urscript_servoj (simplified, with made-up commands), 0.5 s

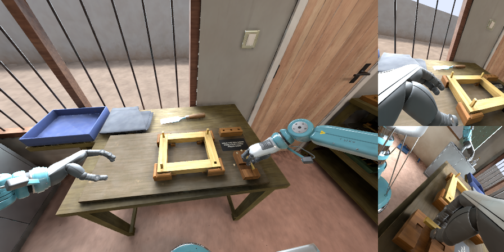R joints 74 78 -91 102 -56 50 98, 400 -320 84, 7 7 -100, 10 99 8, 5, tips 15 34 125, 22 53 126, 4 56 126. L joints -36 98 10 124 6 8 132, 407 230 180, -4 -82 -58, -100 5 0, 56, tips 15 -11 124, 21 -82 126, 4 -82 126. Torso joints 314. Base. Head -9 43. Camera 148 -12 575, 72 -11 -68, -15 -99 0
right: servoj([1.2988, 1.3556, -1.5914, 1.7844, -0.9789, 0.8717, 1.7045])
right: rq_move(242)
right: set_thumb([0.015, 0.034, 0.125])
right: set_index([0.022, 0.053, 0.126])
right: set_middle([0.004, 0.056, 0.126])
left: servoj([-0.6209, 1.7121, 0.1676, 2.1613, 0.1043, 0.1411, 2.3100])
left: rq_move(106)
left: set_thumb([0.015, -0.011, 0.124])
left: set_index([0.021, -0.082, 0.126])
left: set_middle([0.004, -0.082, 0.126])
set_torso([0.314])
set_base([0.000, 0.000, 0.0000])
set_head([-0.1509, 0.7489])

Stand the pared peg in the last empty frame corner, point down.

right: servoj([1.2715, 1.3450, -1.5520, 1.6849, -0.7044, 0.9313, 1.7974])
right: rq_move(255)
right: set_thumb([0.016, 0.051, 0.120])
right: set_index([0.020, 0.041, 0.121])
right: set_middle([0.005, 0.051, 0.123])
left: servoj([-0.6190, 1.7118, 0.1657, 2.1616, 0.1038, 0.1408, 2.3102])
left: set_index([0.021, -0.083, 0.126])
left: set_middle([0.004, -0.083, 0.126])
